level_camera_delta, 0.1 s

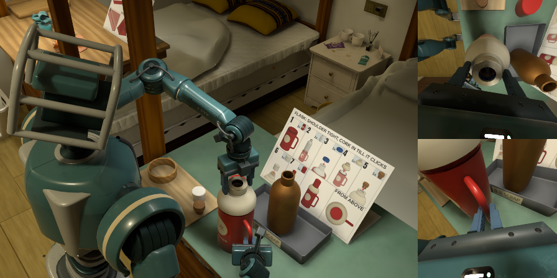R 120 1048 799, 4 50 86, 100 0 -4, 12. L 81 894 885, 1 100 -1, 90 0 44, 72. Base. Camera 1156, 0 63 78, 100 0 0

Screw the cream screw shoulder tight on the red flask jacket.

R500501500499500499488 L500500500500500500460 B500500500
